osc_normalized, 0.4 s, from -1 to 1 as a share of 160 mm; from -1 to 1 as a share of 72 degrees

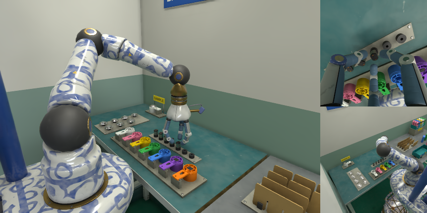R 447 6 48, 0 -2 -100, -87 -50 1, 31, tips 0 -23 147, 20 11 147, -20 12 146. Base. Camera -41 -468 416, 61 73 -32, 77 -64 -1

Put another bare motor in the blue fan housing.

[-0.002, -0.001, -0.036, 0.007, 0.001, -0.001, 0.78, 0.000, 0.040, 0.000, -0.035, -0.020, 0.001, 0.028, -0.018, 0.000, 0.000, 0.000, 0.000]
